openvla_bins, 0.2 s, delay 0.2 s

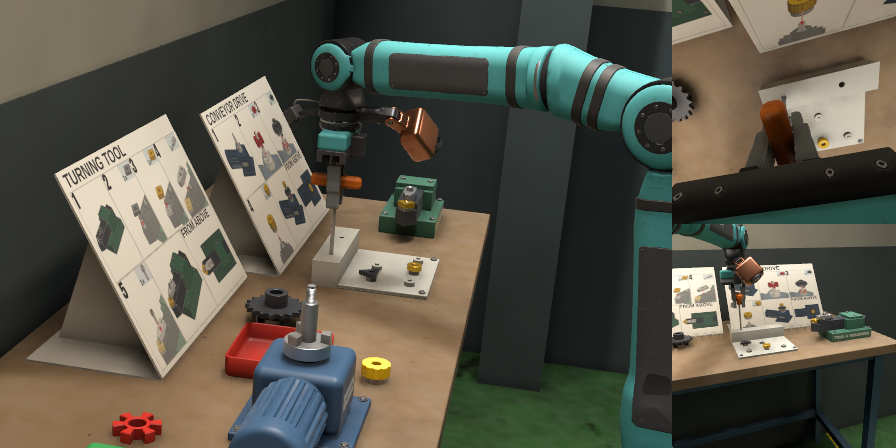R -2 -42 1861, -6 96 29, 20 -27 94, 19. Camera 643, 7 -95 -29

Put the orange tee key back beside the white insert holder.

128 138 131 128 128 128 1
